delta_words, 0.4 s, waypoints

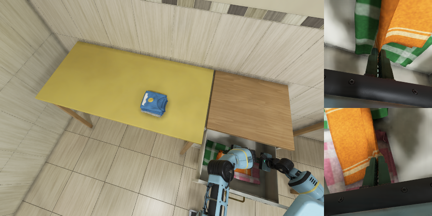R 650 1119 113, -40 88 27, 31 -15 94, 4. L 464 1118 163, -33 91 24, -31 13 -94, 4. Base. Camera 1787, 0 90 43, 100 1 0

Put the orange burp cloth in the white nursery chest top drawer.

R right 7 down 34 away 24 tipaway 4 cw 1 tipright 1 close 4 L right 7 down 35 away 23 tipaway 5 cw 1 tipright 2 close 2 B500500500
